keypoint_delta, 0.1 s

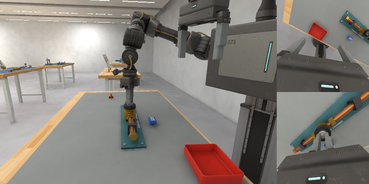R -39 226 716, 0 100 0, 34 0 94, 15. L 149 2 407, 0 100 0, -41 0 91, 110. Base. Camera 331, 0 24 97, 100 -1 0

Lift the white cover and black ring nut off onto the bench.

R500500500503500508497500491 L500500500 B500500500
